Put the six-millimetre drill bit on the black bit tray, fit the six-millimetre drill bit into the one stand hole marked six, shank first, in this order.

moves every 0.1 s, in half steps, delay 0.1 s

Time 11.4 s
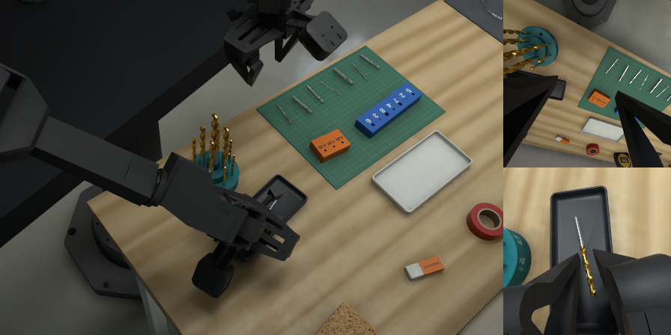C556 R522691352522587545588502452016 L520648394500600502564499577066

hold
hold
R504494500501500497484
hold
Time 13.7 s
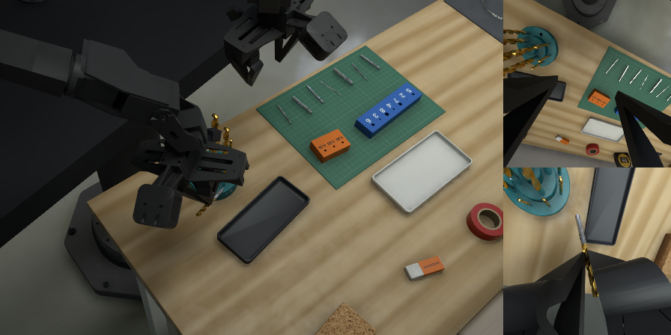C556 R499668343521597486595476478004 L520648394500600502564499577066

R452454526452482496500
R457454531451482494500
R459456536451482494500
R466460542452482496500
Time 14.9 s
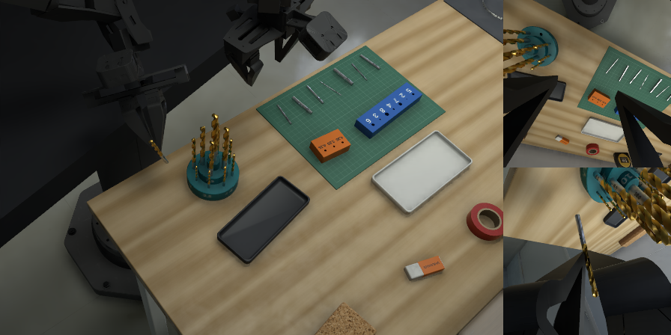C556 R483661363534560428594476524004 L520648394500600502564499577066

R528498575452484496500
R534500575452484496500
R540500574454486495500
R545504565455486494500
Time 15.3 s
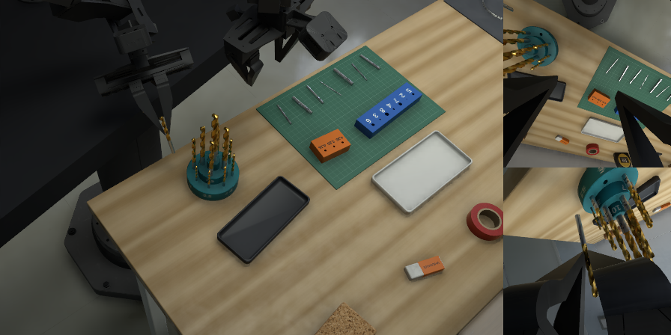C556 R486662375541539418591485538004 L520648394500600502564499577066

R548504553458486495500
R544502535464488494500
R537500518472492495500
R526494508
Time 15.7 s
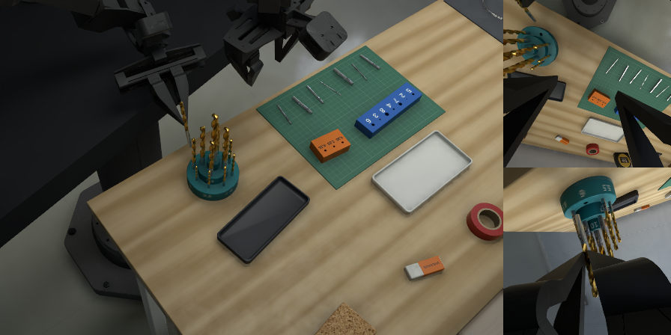C556 R493665383548519414588495548004 L520648394500600502564499577066

R517490503491498495500
hold
hold
R510490498499500494500
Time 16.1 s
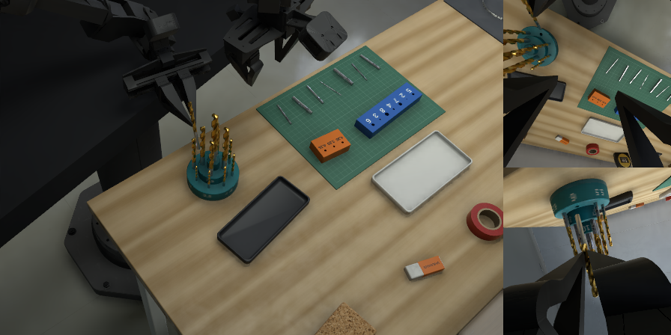C556 R495666384550512414587498550004 L520648394500600502564499577066

R515496495499498494500
R517498490
R517500490
R514498492
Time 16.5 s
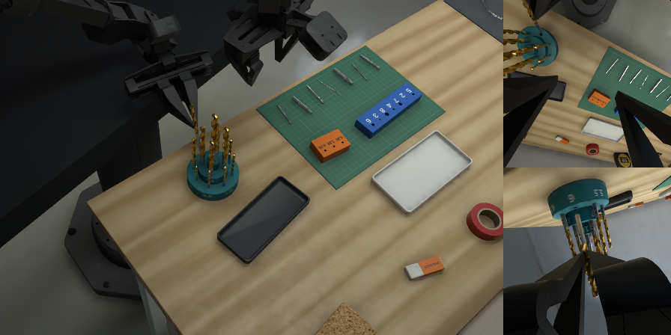C556 R496667383550510414586498550004 L520648394500600502564499577066

R511498495
R507498497
R504500498499500498500
hold
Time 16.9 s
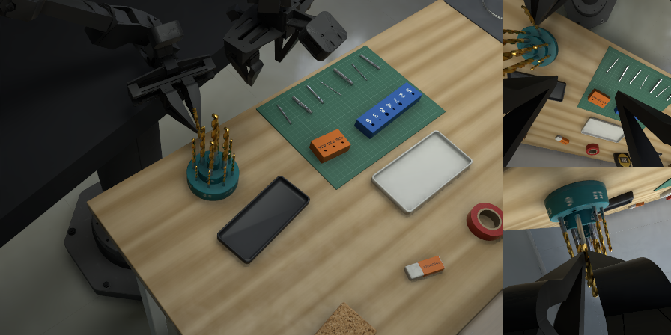C556 R497668382550510414586497550004 L520648394500600502564499577066

hold
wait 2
R504492498500500500500
R504492498498500501500
R502494499497500503500
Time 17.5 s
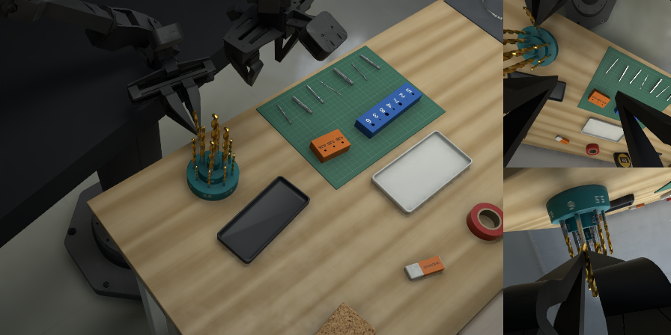C556 R497669382550510414586498550004 L520648394500600502564499577066

R502496499
hold
hold
hold
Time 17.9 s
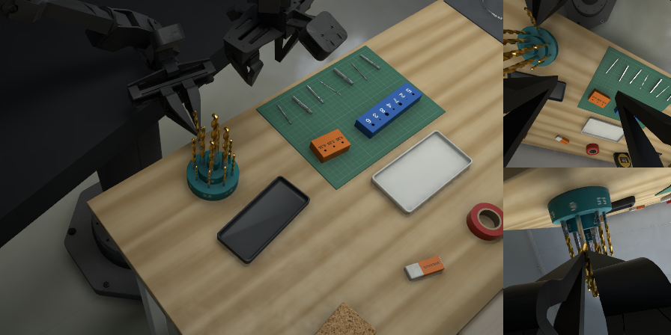C556 R497670382550510414586501551004 L520648394500600502564499577066

R505486496513502499500
R507480490524502500500
R509478485533502505500
R511476480538502511500
R513478476540502515500
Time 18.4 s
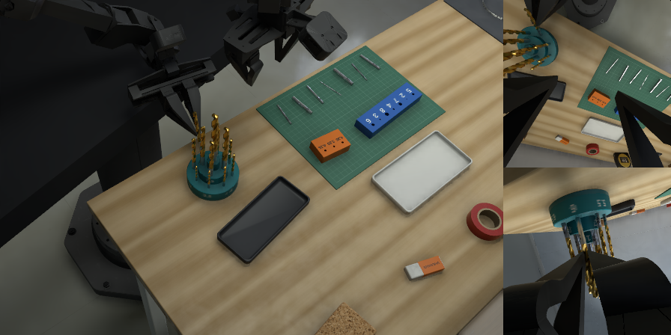C556 R497670381550517415586499550004 L520648394500600502564499577066

R513480475540500515500
R513480475537500514500
R512482477534500511500
R510480482524502509500
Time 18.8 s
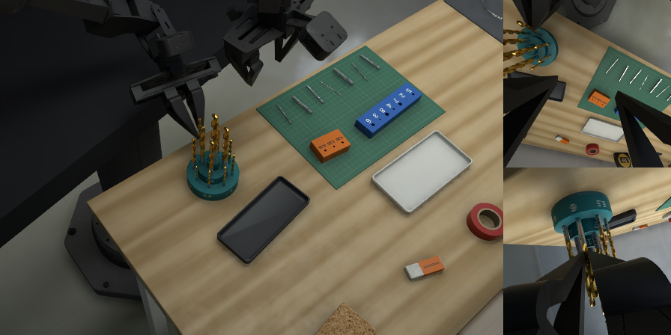C556 R499670378547538420587499550004 L520648394500600502564499577066

R508478488
hold
hold
R506484499504500498500
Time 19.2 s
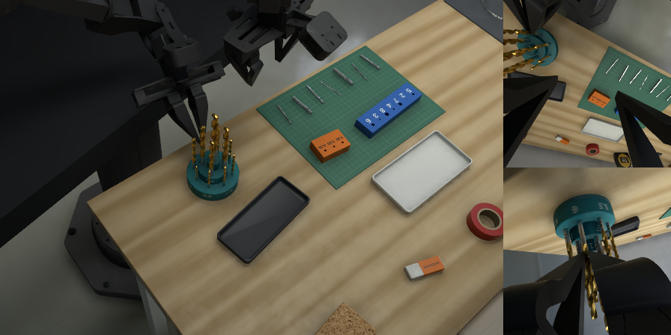C556 R499671376543547423587500549004 L520648394500600502564499577066

R507496501502500499500
R507502501
R507506501
R507508501
R507506501501498497500
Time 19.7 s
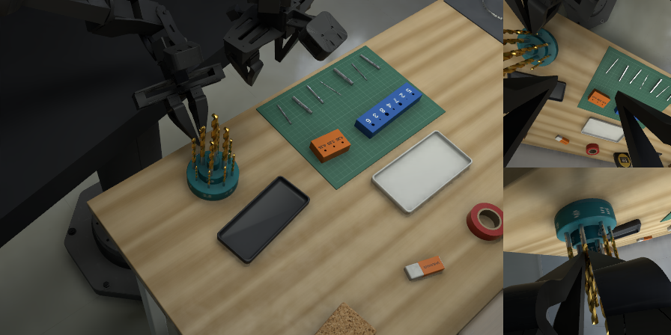C556 R499673376543547423587501549005 L520648394500600502564499577066

hold
hold
hold
R504496500501500497517
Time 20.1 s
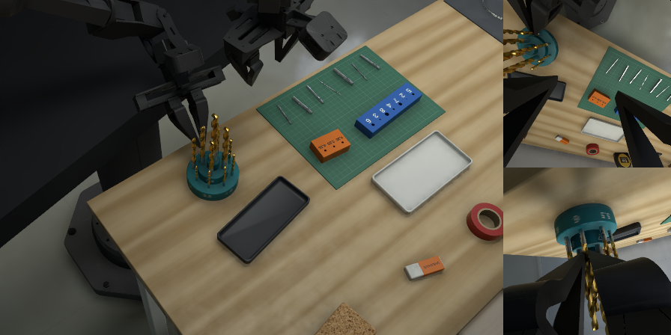C556 R499674376544548424587501550004 L520648394500600502564499577066

hold
hold
hold
R503492503
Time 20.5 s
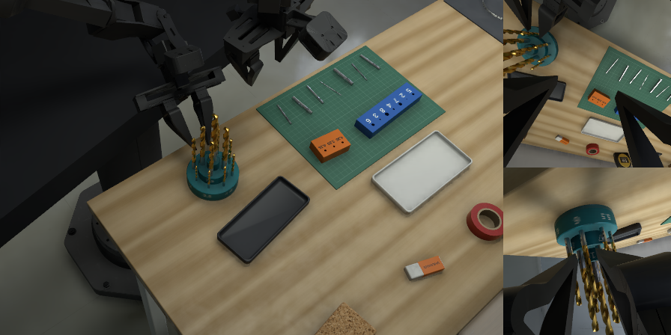C556 R499674376543547423587501550021 L520648394500600502564499577066

R497486517
R490474535
R479452560507500497500
R472430579514500496500
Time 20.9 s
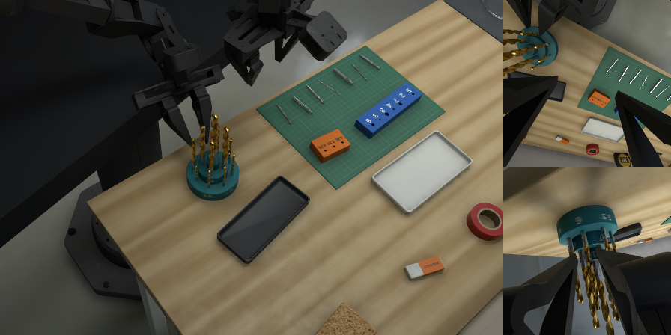C556 R498674377543547423587501549021 L520648394500600502564499577066

R470410579522500499500
R473392571527500501500
R479394556527500501500
R486408542524500500500
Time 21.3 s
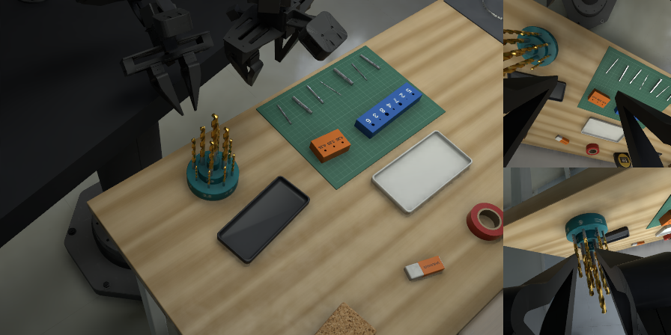C556 R493666389541555427587501550021 L520648394500600502564499577066

R491428528
hold
hold
hold
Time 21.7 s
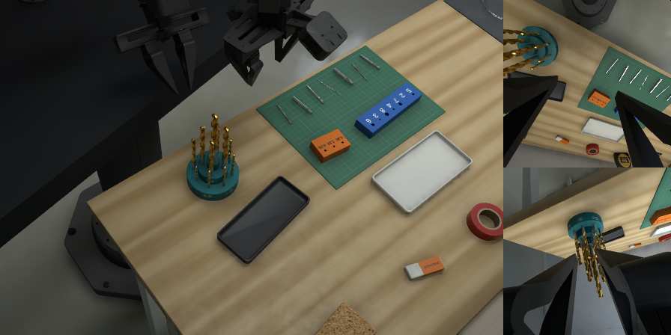C556 R490660392539560430587500550021 L520648394500600502564499577066

hold
R506462508507500492500
hold
hold
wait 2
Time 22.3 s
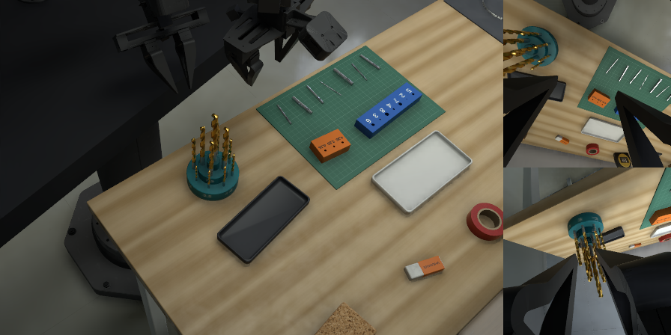C556 R490660392539560431587500549021 L520648394500600502564499577066

hold
hold
hold
hold
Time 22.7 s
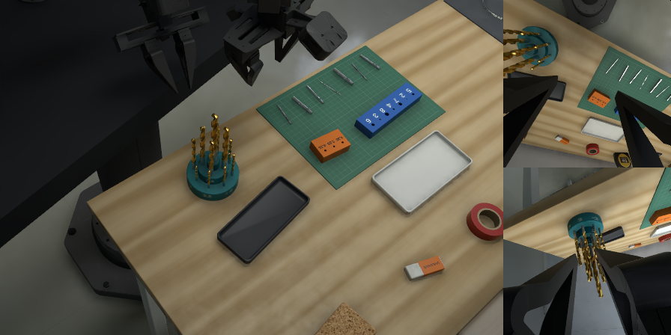C556 R490660392539560431587500549021 L520648394500600502564499577066

hold
hold
hold
hold
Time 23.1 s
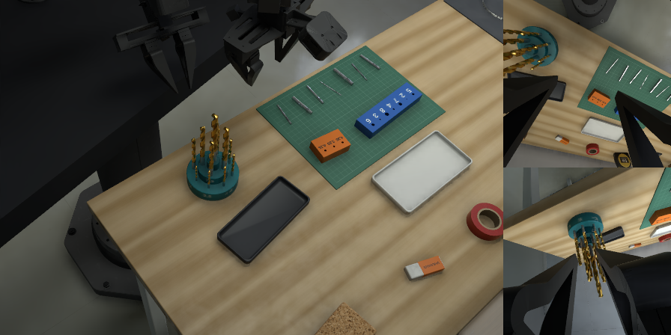C556 R490660392539560431587500549021 L520648394500600502564499577066

done
